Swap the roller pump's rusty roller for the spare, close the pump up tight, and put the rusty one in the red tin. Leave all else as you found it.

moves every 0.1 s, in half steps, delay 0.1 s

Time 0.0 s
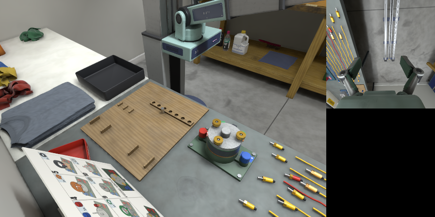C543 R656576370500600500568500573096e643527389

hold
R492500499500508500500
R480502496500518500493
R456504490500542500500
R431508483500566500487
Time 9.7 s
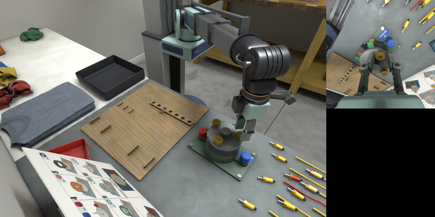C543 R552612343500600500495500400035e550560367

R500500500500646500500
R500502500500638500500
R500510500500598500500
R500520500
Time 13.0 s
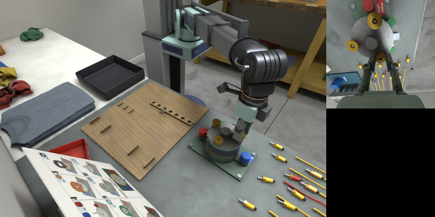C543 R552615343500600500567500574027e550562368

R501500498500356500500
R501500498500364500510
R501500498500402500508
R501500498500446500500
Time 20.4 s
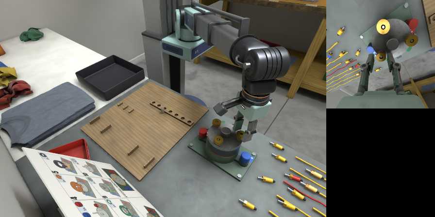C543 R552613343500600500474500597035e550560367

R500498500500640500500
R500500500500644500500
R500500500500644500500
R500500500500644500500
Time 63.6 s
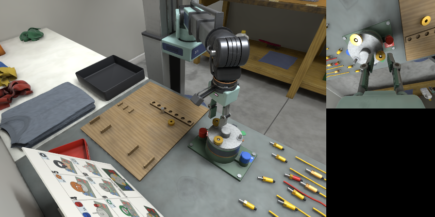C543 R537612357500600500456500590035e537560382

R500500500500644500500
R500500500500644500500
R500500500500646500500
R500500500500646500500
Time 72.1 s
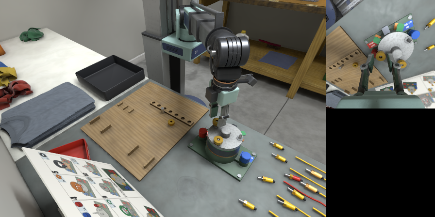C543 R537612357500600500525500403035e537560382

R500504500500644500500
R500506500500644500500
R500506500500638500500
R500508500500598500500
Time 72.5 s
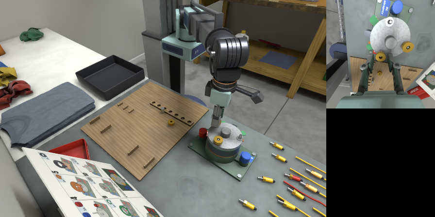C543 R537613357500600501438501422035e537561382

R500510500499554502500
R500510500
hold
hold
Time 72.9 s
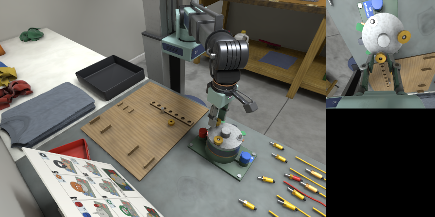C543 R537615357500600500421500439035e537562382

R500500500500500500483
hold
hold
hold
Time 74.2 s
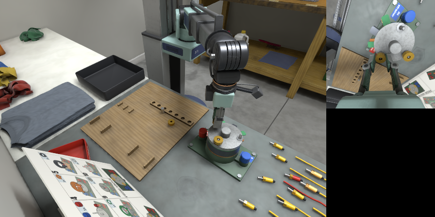C543 R537615357500600500496500400027e537562382

R500498500501362498500
R500498500501362498500
R500496500500360500500
R500496500500360500500
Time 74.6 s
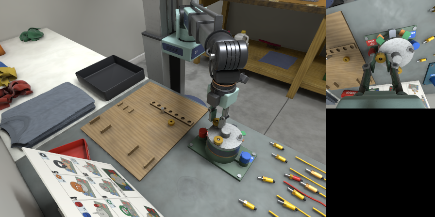C543 R537615357500600500569500428027e537562382

R500496500500362500500
R500496500500362500500
R500496500500362500500
R500496500500362500500
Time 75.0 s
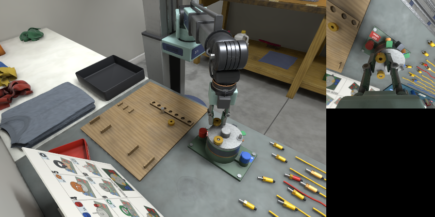C543 R537615357500600500600500509027e537562382

R500496500500362500500
R500496500500362500500
R500496500500362500500
R500494500500362500500
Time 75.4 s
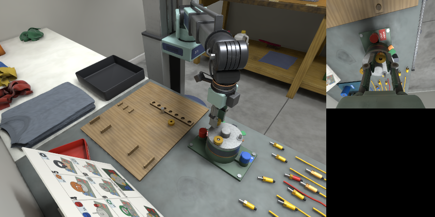C543 R537615357500600500563500577027e537562382

R500494500500362500500
R500494500500362500500
R500494500500362500500
R500494500500362500500
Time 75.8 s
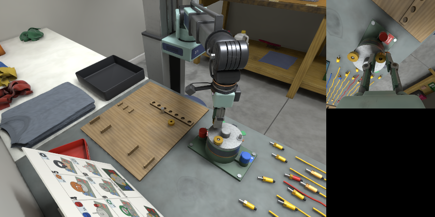C543 R537615357500600500499500600027e537562382

R500494500500360500500
R500494500500360500500
R500494500500368500500
R500500500500406500500
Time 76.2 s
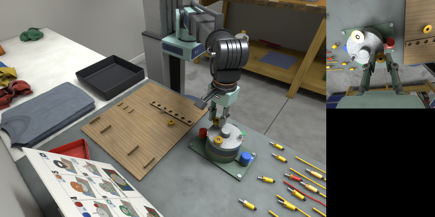C543 R537614357500600500427500569027e537561382

hold
hold
hold
hold
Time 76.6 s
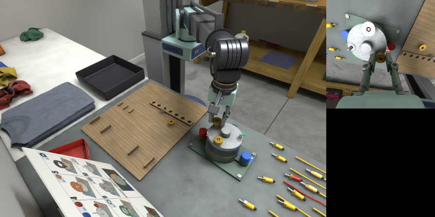C543 R537614357500600500410500543027e537561382

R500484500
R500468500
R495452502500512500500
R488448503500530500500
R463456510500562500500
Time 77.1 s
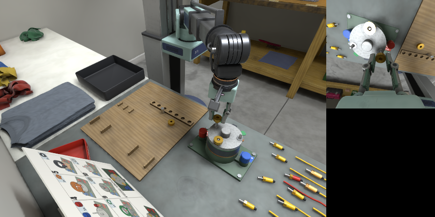C543 R537610357500600500410500544027e537558382

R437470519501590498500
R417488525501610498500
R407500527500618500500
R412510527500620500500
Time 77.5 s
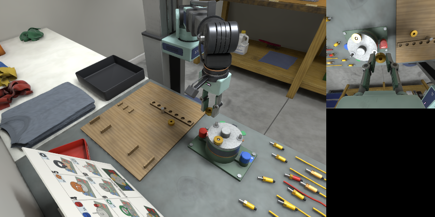C543 R528604360500600500438500578028e529553384

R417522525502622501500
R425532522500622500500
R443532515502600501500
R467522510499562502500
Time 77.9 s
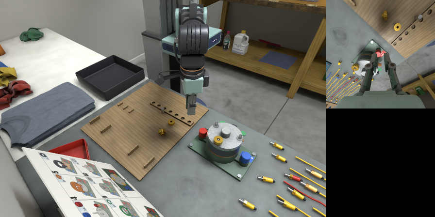C543 R514607364501600500503500600018e516555388

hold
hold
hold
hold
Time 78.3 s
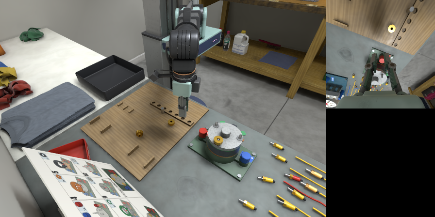C543 R510610365500600500530500595018e513558390

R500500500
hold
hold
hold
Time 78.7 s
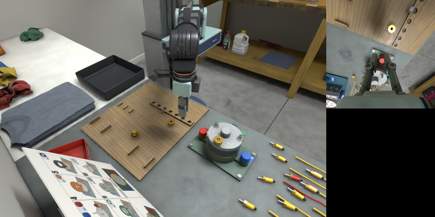C543 R510610365500600500530500596018e513558390

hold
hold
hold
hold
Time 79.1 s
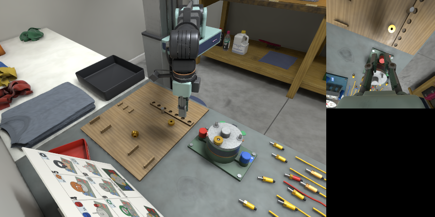C543 R510610365500600500530500596018e513558390

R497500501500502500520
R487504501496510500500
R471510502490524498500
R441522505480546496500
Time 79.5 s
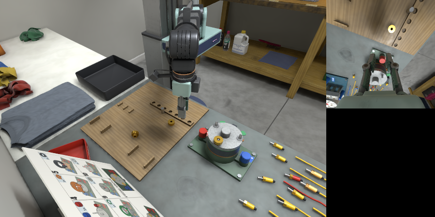C543 R509610365500600499531501595037e513558390

R415532509471564492500
R393540510464580487500
R384544511462586481500
R380546509460590476500
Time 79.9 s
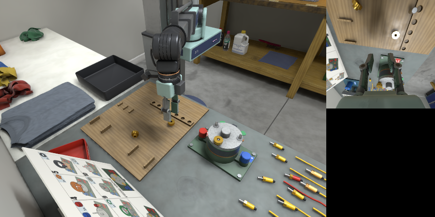C543 R497614366501599485559511580038e502563399

R380544509460588472500
R384542511462584468500
R389540510465578465503
R412534507472562470500
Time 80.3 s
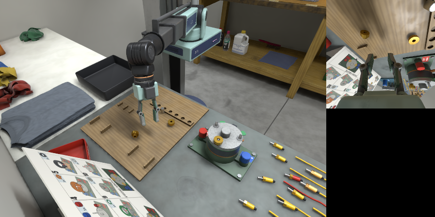C543 R475623368503591459594511531038e480575416

R437524505480544476500
R466514503489524486500
R484506502
R496502500498504499500
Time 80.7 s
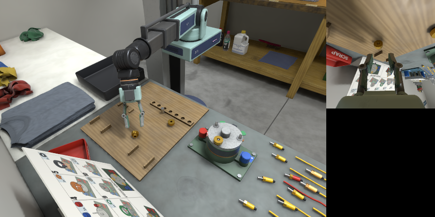C543 R465627369503586449600500507041e474580420

hold
hold
hold
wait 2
R497512501
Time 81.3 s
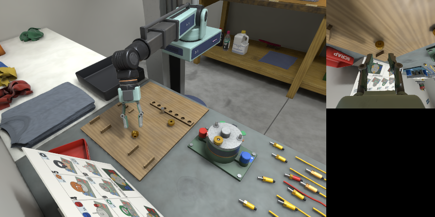C543 R464627369503585448600500505041e474580421

R497526501
R496538500
R497542501
R499538502
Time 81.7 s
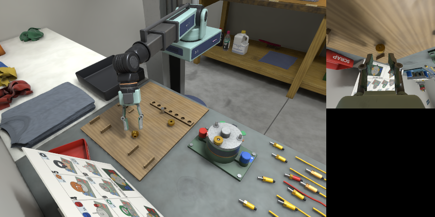C543 R464631369503585448600500505041e473583421

R500532500
R500526500
R500524500
R500516500
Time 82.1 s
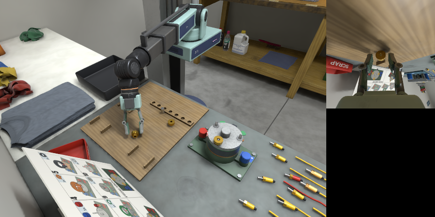C543 R464636369503585448600500505041e473588421

R500508500
hold
R500500500500500500483
hold
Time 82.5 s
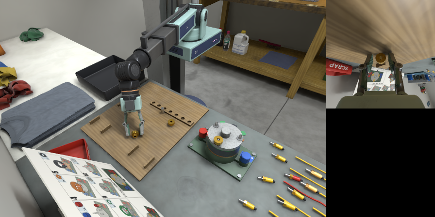C543 R464638369503585448600500505041e473590421

hold
hold
hold
hold
R500484500500500500495
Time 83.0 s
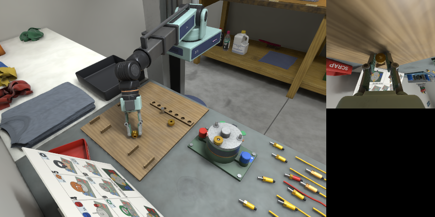C543 R464638369503585448600500505028e473590421

R500466500501500498500
R505442498500508489500
R513428495502520475500
R524440491506536457500
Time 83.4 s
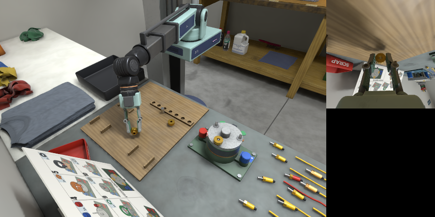C543 R464632369504585448600497503027e473586421

R532462488508550440500
R537486485513558429500
R537496486517560427500
R537500485521558426500
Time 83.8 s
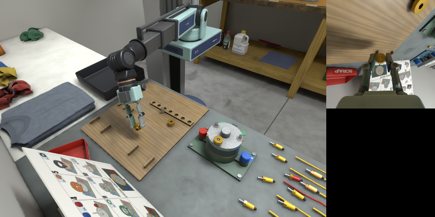C543 R469626367518584450590465474027e471579418

R538500484525558428500
R539500484529558428500
R539502484532558427500
R539502484536556428500
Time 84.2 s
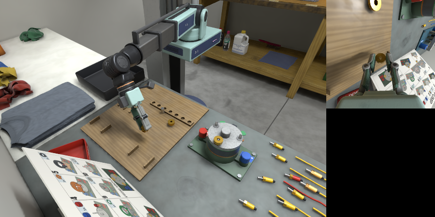C543 R476626364536580452555440442027e467581414

R539502484537554429500
R539502484541552431500
R539502486546550430500
R539502486548548429500
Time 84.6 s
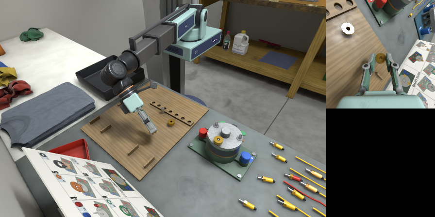C543 R482626362553572455508443418027e464585410

R537504485552546431500
R539506484554544432500
R538512484554540436500
R532534488547530448500
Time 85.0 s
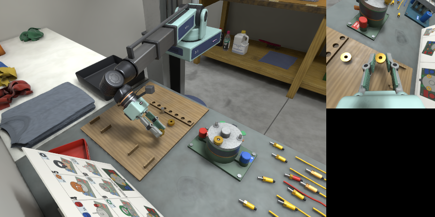C543 R489627359568560458467475409027e462591406

R521554492533520464500
R511558496518512479500
R504546500
R502530501
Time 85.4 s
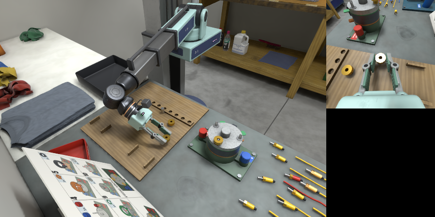C543 R492635358575552460453500412027e461602403

R500520500500500500515
hold
hold
hold
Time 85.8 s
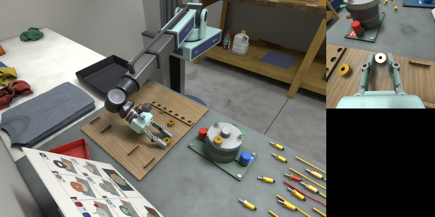C543 R492638358575552460453500412040e461606403

hold
hold
R500486500
R500468500500498504500
R503438499502496516500
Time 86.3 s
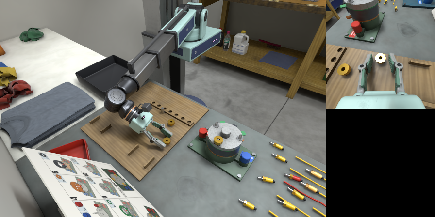C543 R492637358575552460453500412043e461606403

R507412499504492530500
R518392493507488544500
R530386487509484554497
R546394479509482559500
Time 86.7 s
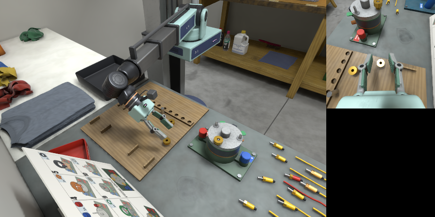C543 R494623357567566465458495409043e465590400

R563408471511480559500
R581428463512478558500
R598446455515476557500
R616466448517476556500
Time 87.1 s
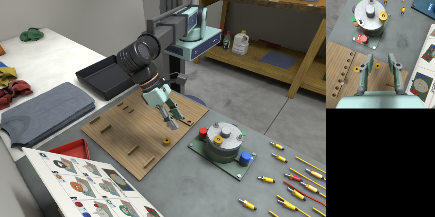C543 R507607351540589479474489404040e491561387

R628482442520474554500
R630502443521474553500
R619516447520474550500
R584528462517480540500
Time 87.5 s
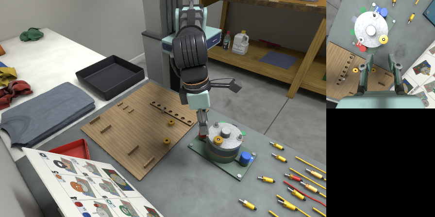C543 R525605343516598492490494401040e515554374

R549532478513486530500
R519526491508492517500
hold
hold
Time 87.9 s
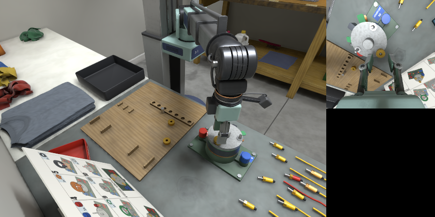C543 R534610339500600500499500400040e534557364

hold
hold
R500512500
R498522499
R498528499
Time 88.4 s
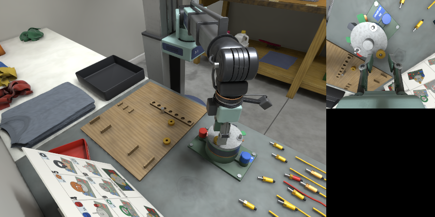C543 R534611339500600500499500400040e535558363

R500526500
R499518502
R500512500
hold
